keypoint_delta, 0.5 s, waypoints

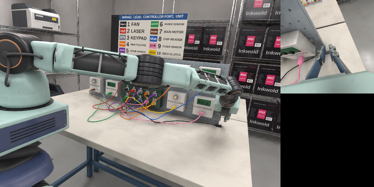R 440 313 852, 32 68 66, 90 0 -43, 16. Base. Camera 369, 2 24 97, 100 -7 0

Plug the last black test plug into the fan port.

R498527505511497496482497511
